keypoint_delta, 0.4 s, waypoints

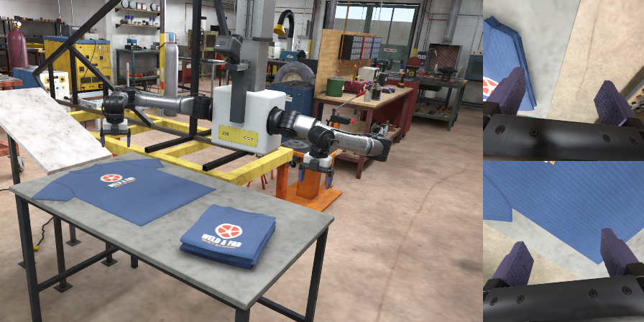R -499 499 1578, -5 98 17, 97 1 24, 92. L 312 522 1343, 0 100 0, 87 0 -48, 94. Base. Camera 762, 2 32 95, 100 -7 0

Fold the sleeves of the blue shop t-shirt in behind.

R442519542497497489479499518 L500500500 B500500500
